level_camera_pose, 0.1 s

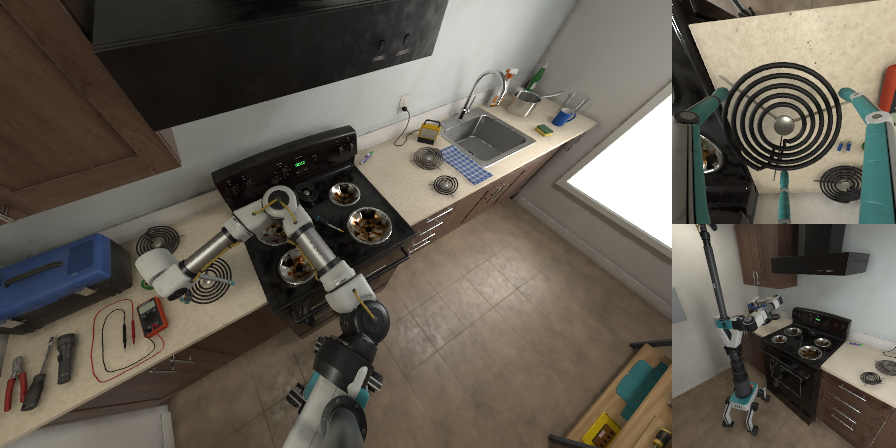R -501 852 303, -7 98 21, -99 -9 8, 175, tips 0 -97 198, 84 48 198, -84 50 198. Base. Head -60 56. Camera 962, 0 83 56, 100 0 0
R375713326493598521401491508175t500500500i500500500m500500500 B500500500 E500500

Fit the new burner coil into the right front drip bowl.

R375712326493598521401491508167t500521505i474485507m526483508
